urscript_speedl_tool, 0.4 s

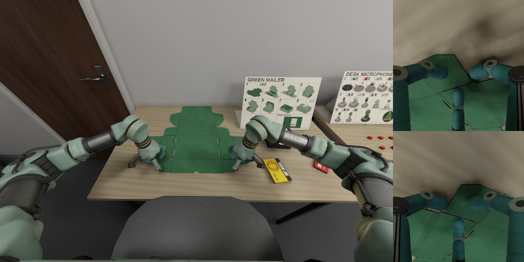R 188 561 334, -16 99 0, -99 -16 1, 34, tips 0 -25 132, 22 13 133, -22 13 133. L -188 562 335, 15 99 -1, -99 15 1, 34, tips 0 25 133, 22 -12 132, -21 -12 132. Base. Head 1 45. Camera 1375, 0 71 70, 100 0 0

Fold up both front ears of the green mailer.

speedl(in_tool([0.000, 0.045, 0.007, -0.09, 0.00, 0.00]), a=5) # right
rq_move(191) # right
set_thumb([0.000, 0.000, 0.000]) # right
set_index([0.004, 0.002, 0.001]) # right
set_middle([-0.004, 0.002, 0.001]) # right
speedl(in_tool([0.000, -0.047, 0.006, 0.11, -0.02, 0.00]), a=5) # left
rq_move(190) # left
set_thumb([0.000, 0.002, 0.000]) # left
set_index([0.002, -0.002, 0.000]) # left
set_middle([-0.004, -0.003, 0.000]) # left
set_base([0.000, 0.000, 0.000])
set_head([0.00, 0.00])
